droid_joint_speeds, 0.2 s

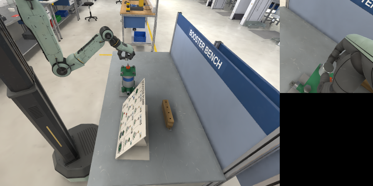R joints 8 -4 129 1 -85 15, 533 -31 276, 9 16 -98, 94 -34 3, 11, tips 23 35 129, 23 76 130, 8 54 76, -14 51 68. Torso joints 841. Base. Camera 78 -860 808, 43 59 -68, 83 -55 4

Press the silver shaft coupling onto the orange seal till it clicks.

[0.38, 0.00, 0.04, 0.24, -0.05, -0.30, 1.00, 0.000, 0.000, 0.000, 0.000, 0.000, 0.000, 0.000, 0.000, 0.000, 0.000, 0.000, 0.000, 0.000, 0.000, 0.000, 0.00]
